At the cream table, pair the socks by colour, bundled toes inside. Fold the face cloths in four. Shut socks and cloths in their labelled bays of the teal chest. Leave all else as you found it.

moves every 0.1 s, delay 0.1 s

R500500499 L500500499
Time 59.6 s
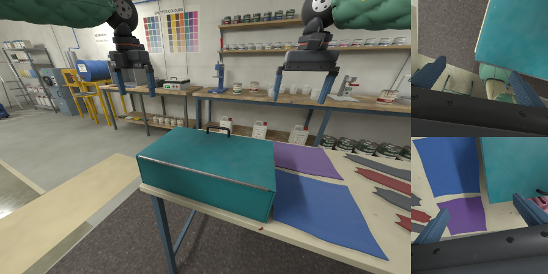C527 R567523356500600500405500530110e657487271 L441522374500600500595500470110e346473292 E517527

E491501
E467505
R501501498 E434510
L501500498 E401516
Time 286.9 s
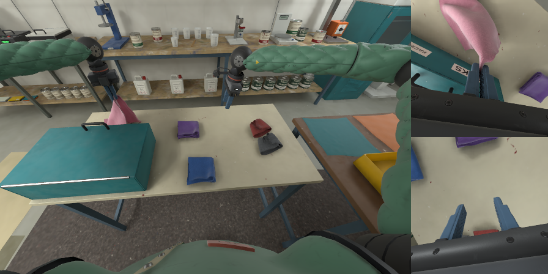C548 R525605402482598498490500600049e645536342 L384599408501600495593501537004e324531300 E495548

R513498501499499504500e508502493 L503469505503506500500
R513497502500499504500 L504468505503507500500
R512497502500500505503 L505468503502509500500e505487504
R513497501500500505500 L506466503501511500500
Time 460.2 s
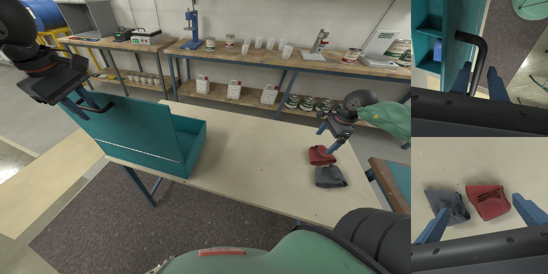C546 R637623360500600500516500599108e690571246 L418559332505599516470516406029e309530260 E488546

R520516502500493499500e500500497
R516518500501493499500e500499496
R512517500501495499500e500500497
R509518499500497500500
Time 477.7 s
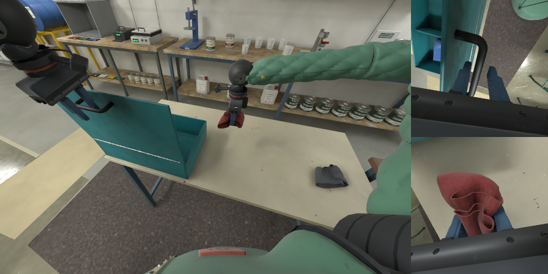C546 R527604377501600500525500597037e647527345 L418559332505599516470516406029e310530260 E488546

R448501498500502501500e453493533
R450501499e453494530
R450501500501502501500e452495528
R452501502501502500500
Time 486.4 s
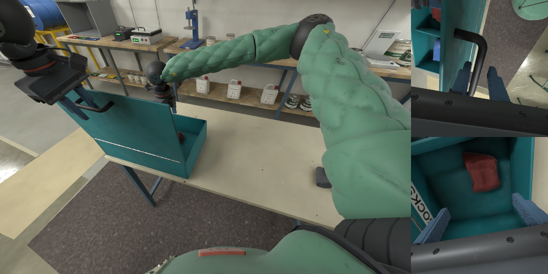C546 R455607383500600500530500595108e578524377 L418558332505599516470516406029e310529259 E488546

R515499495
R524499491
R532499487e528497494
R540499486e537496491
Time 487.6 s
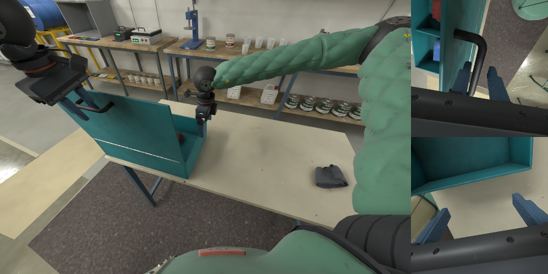C546 R501606369499600500530500596108e621523362 L418559332505599516470517406029e310530259 E488546

R552503487500498500500e549508468
R552503487e547511466
R552503488500499499500e548510463
R552504488500499499500e547513460
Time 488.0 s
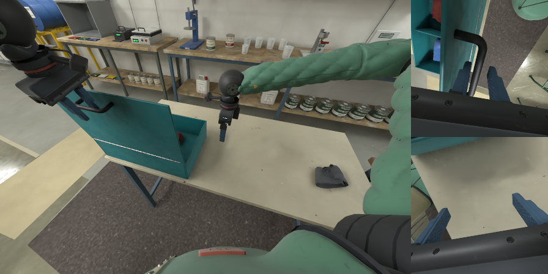C546 R522607363499600500528500596108e642527348 L418559332505599516470517406029e310530260 E488546

R552505487500498499500e545514457
R551505487e544514454
R551505487500499500500e542517450
R551505487500499500500e540519447
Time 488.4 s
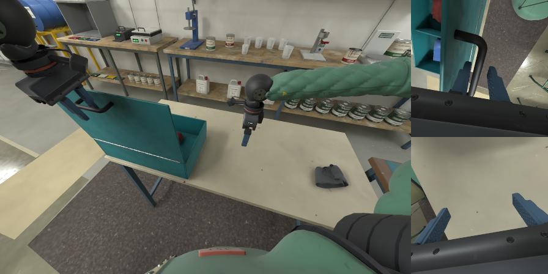C546 R544609359499600500526500597108e662532329 L418559332505599516470516406029e310530260 E488546

R549505487500498499500e535519448
R548505488500498499500e531520447
R549506487
R550507487499499500500
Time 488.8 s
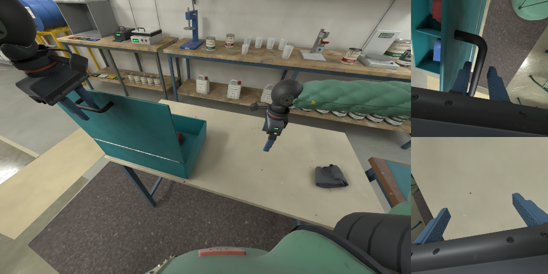C546 R565610353500600500523500597108e678541305 L418559332505599516470516406029e310530260 E488546

R550507486500498500500
R551508485500498499500
R552510484500498499500
R551511485
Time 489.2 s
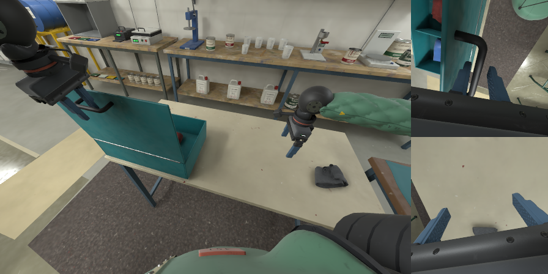C546 R587614348499600500521500598108e688552278 L418559332505599516470516406029e310530260 E488546

R551511484500499500500e506523437
R551512483500498499500e503523438
R548513485500498499500e500519445
R546515485500498499500e498515448
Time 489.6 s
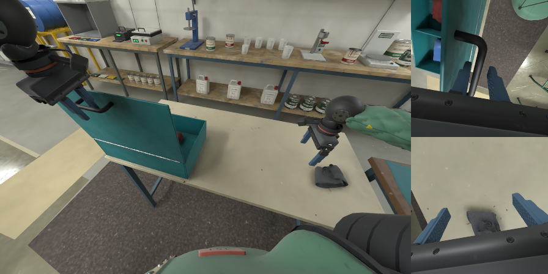C546 R608619341499600500518500598108e691562250 L418559332505599516470516406029e309530260 E488546

R543515486e496513454
R538514487500498500500e495510461
R535515489e495507467
R529516491500499499500e496505475
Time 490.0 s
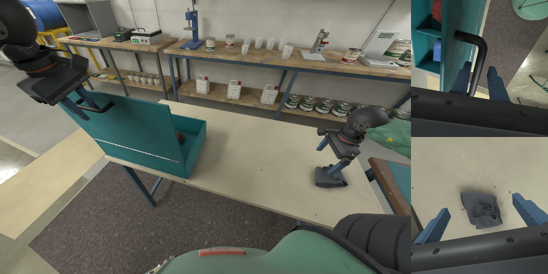C546 R626625336499600500515500599108e690568229 L418559333505599516470516406029e309530260 E488546

R525516491500499499500
R522517493
R519518494500499500500
R515518494500499500500
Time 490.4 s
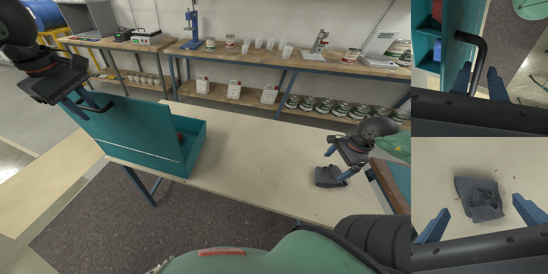C546 R637632333500600500514500599108e688570219 L418559333505599516470516406029e310530260 E488546

R511517495e498502492
R507513497e499503495
R504509499501499500500e499503498
R502505499
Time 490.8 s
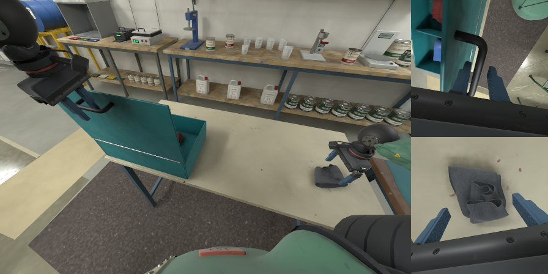C546 R641638332499600500513500599108e687570216 L418559333505599516470516406029e309530260 E488546

hold
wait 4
R498500498
hold
hold
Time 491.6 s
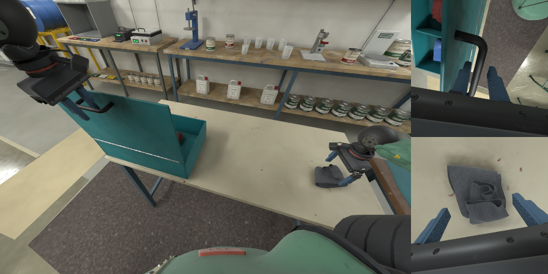C546 R641639332499600500512500599108e687570215 L418559333505599516470516406029e309530260 E488546

hold
R501503499
R502505499
R504508499500500499500
R505510500500499499500
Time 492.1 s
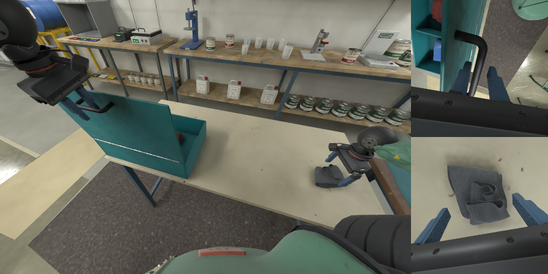C546 R641640332499600500512500599108e687570215 L418559333505599516470516406029e309530260 E488546

R505512500
R503513499e500501502
R501513498e500502502
R500512499e501500502
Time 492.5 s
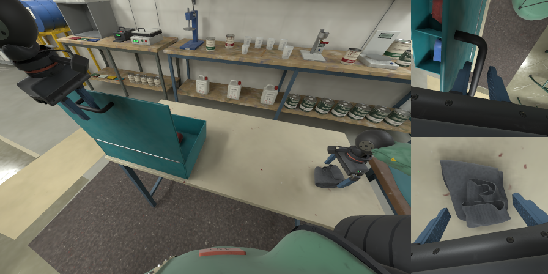C546 R643645332500600500511500599108e687570216 L418559333505599516470516406029e309530260 E488546

R500511499e501499503
R500510499e501499503
R500509499e500501504
R500508499e500501504
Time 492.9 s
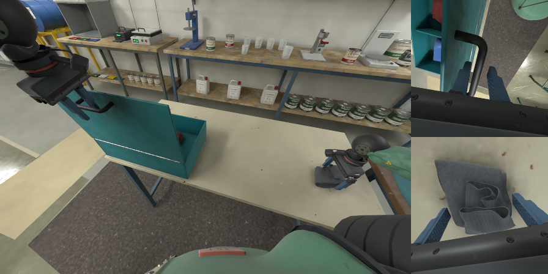C546 R644649332500600500511500599108e687569216 L418559333505599516470516406029e309530260 E488546

R499506499e500501503
R499504499
hold
hold
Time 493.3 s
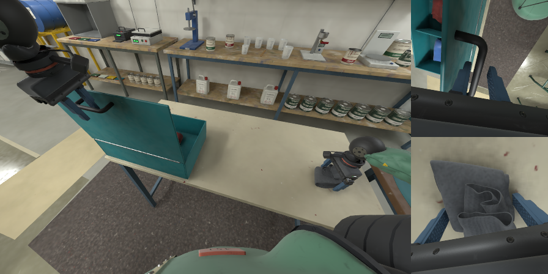C546 R644652332500600500511500599108e687570217 L418559333505599516470516406029e309530260 E488546

hold
R500500499500499500497
hold
R500500499500500500500
R499500499500500500497
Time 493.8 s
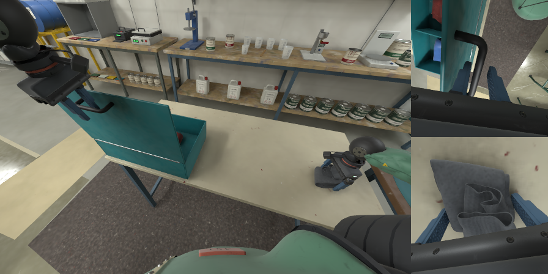C546 R644652332500600500511500599105e687570217 L418559333505599516470516406029e309530260 E488546

hold
R500500499500500500497
hold
R500500499500500500497
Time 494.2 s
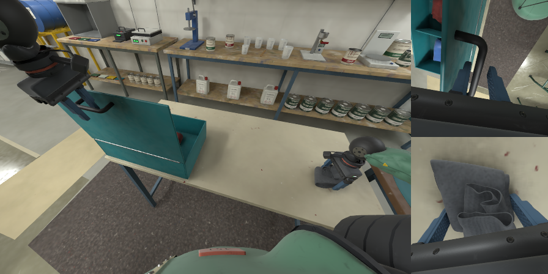C546 R644652332500600500511500599099e687570217 L418559333505599516470516406029e309530260 E488546

hold
R499500499500500500497
hold
R500501499500500500497
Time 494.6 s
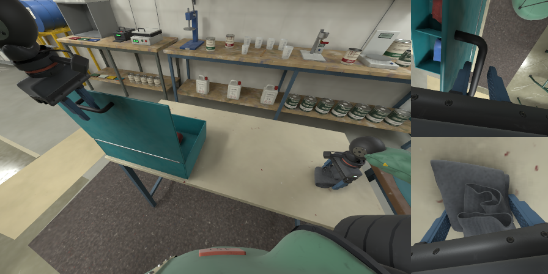C546 R644652332500600500511500599093e687570217 L418559333505599516470516406029e309530260 E488546

hold
R500500499500500499497
R499500499
R499500499500500500497
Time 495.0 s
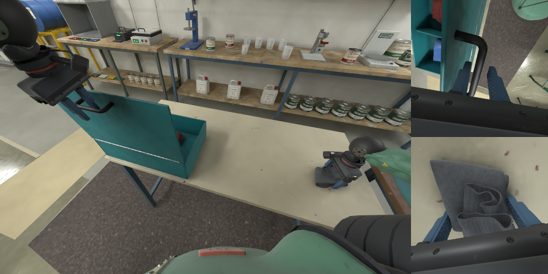C546 R644652332501600499511500599087e687570217 L418559333505599516470516406029e309530260 E488546

hold
R500500499500500500497
hold
R500500500501500500497
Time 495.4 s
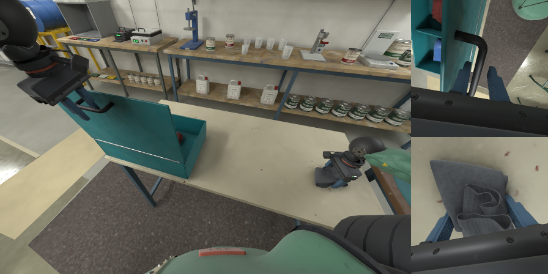C546 R644652332500600499511501599082e687570218 L418559333505599516470516406029e309530260 E488546

hold
R499500499500500500497
hold
R500501499500500500497
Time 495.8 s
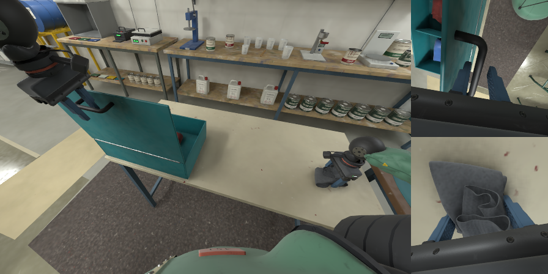C546 R644652332500600500511500599076e687570217 L418559333505599516470516406029e309530260 E488546

R500501499
hold
R499500499500500500497
hold
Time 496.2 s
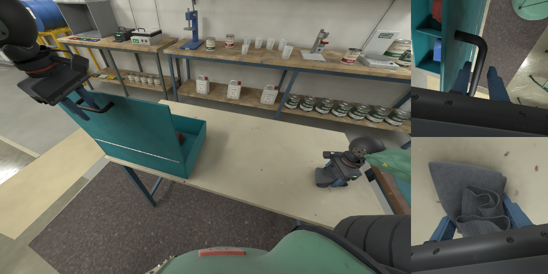C546 R644652332500600500511500599070e687569217 L418559333505599516470516406029e309530260 E488546

R500500499500500500497
hold
R500500499500500500497
hold
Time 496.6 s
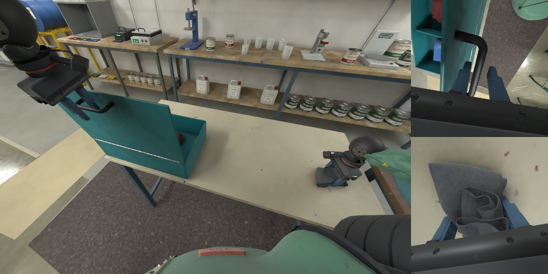C546 R644652332500600499511500599064e687569218 L418559333505599516470516406029e309530260 E488546

R499500499500500500497
hold
R500501499501500500497
hold
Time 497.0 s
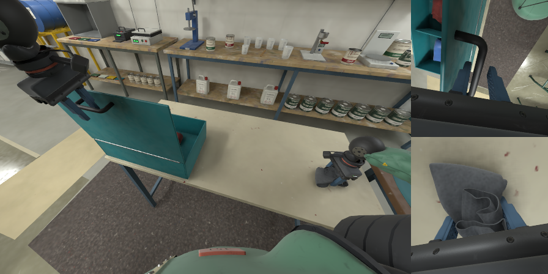C546 R644652332500600499511501599059e687569218 L418559333505599516470516406029e309530260 E488546

R500500499500500500497
hold
R499500500500500500497
hold
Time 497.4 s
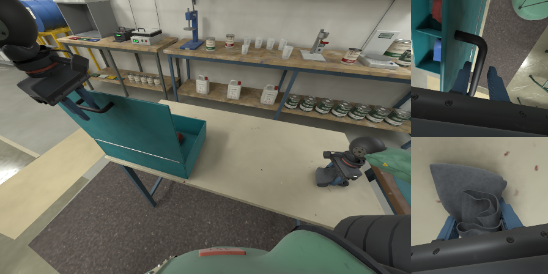C546 R644652332500600500511500599053e687569217 L418559333505599516470516406029e309530260 E488546

R500500499500500500497
hold
R500501499500500500497
R499501499
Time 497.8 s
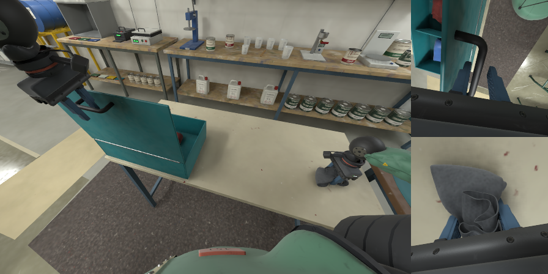C546 R644652332500600500511500599048e687569218 L418559333505599516470516406029e309530260 E488546

R499500499500500500497
hold
R500501499500500500497
R500501499
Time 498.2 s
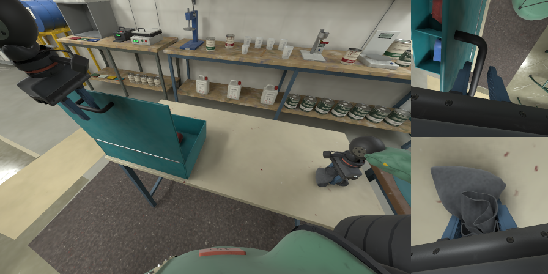C546 R644652332500600499511501599043e687569218 L418559333505599516470516406029e309530260 E488546

R500500499501500500497
hold
hold
hold
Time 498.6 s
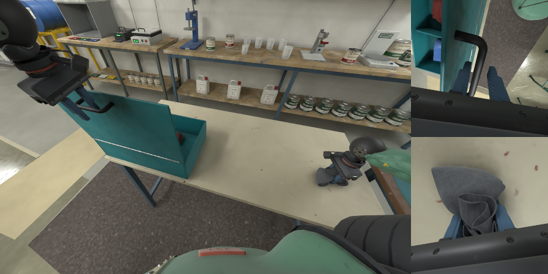C546 R644652332500600500511500599041e687569217 L418559333505599516470516406029e309530260 E488546

R499501499500500499497
Re500502502
R500500499500500500497
R500500499
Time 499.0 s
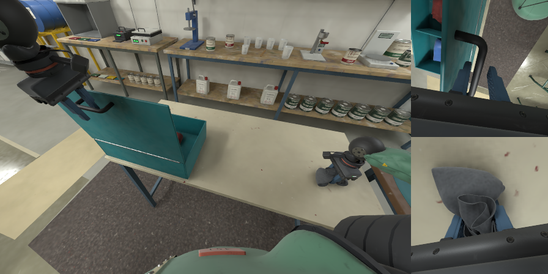C546 R644652332501600500511500599036e687569217 L418559333505599516470516406029e310530260 E488546

R500501499500500500497
hold
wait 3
R500499499
R500497499
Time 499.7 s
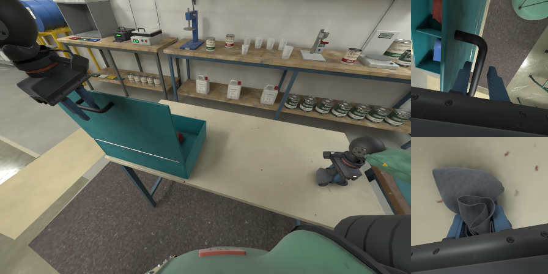C546 R644652332500600500511500599034e687570217 L418559333505599516470516406029e310530260 E488546

R499493499
R499490499
R499487499e499503497
R499483500
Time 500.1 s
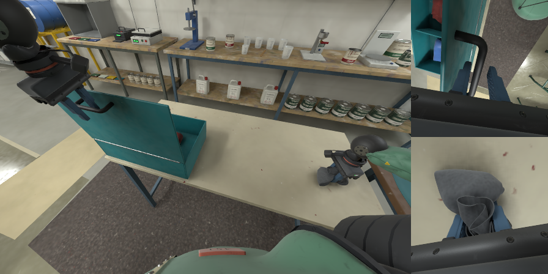C546 R644649332501600500511500599034e687569217 L418559333505599516470516406029e309530260 E488546

R498478500500501501500
R496474501500502501500e500501499
R492470501500502500500e500503502
R489468503e502501505
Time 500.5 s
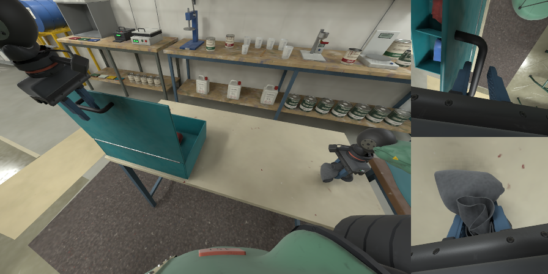C546 R643640332500600500512500599034e687570215 L418559333505599516470516406029e309530260 E488546

R486469504500501500500e503498510
R484472504500502500500e503498513
R479472505500502500500e504496518
R474474507e505495525
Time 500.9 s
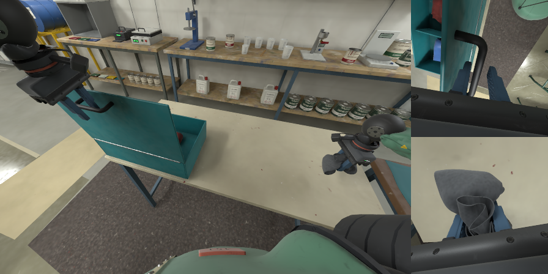C546 R637627334500600500514500599034e688570218 L418559333505599516470516406029e310530260 E488546

R467476509500501500500e506495532
R463477510e506492538
R459478511500501500500e506490543
R458481511500502500500e505488546
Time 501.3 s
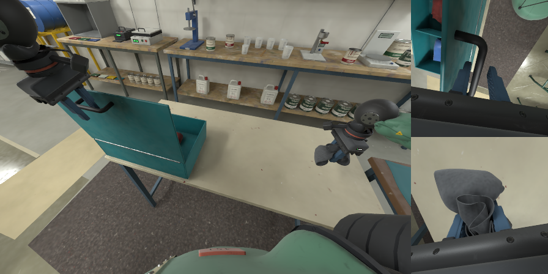C546 R624616338500600500516500599034e690567231 L418559333505599516470516406029e309530260 E488546

R457485510e502486550
R457490510500501501500e501484549
R456492510500502501500e498482553
R454493510e497481555
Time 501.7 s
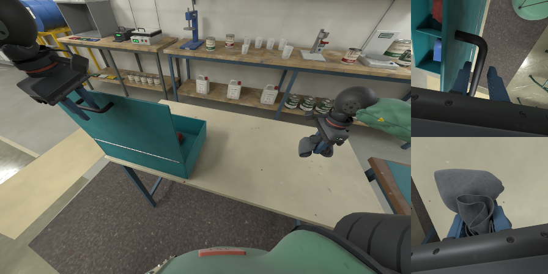C546 R607610343500600500518500598034e691562250 L418559332505599516470516406029e310530260 E488546

R453493511500502500500
R452494511500502500500
R449495511500502501500
R449495511500502501500
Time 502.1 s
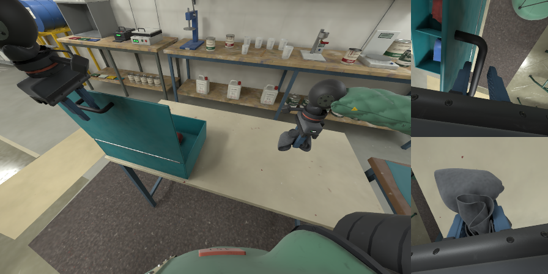C546 R587607348501600500521500598034e689553275 L418559332505599516470516406029e310530260 E488546

R450496511
R449497511500502500500
R450497511e469476562
R450498511501502501500e466475558
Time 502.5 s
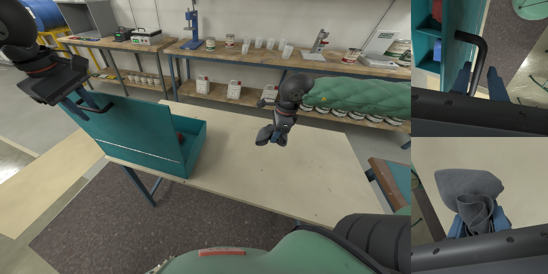C546 R565605353501600499524500597034e680543302 L418559332505599516470516406029e310530260 E488546

R451498511501502501500
R452499509
R452500508500501500500
R452500507e458486548
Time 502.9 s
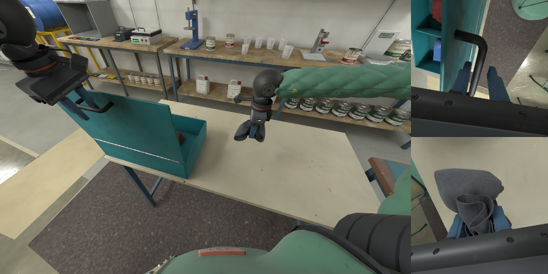C546 R545604358500600500526500597034e665533326 L418559332505599516470516406029e310530260 E488546

R453500506500501501500e456486543
R460501504
R480501501
R496500499
